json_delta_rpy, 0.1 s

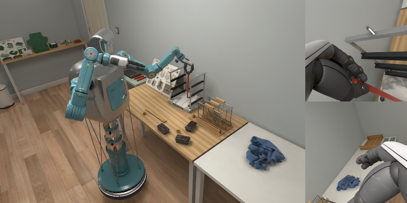R 419 -196 1459, 35 80 -49, 92 -39 1, 96, tips 15 -12 123, 21 106 124, 4 106 125. L 498 549 1097, -1 4 -100, -92 -39 0, 3, tips 16 -36 124, 24 -52 125, 6 -56 126. Base. Camera 952 -1103 1871, -38 76 -52, 91 40 -8

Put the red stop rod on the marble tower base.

{"left": {"position": {"x": 7.1, "y": 22.7, "z": -0.6}, "rotation": {"roll": -0.1, "pitch": -0.3, "yaw": 1.9}, "grip": 0.00}}
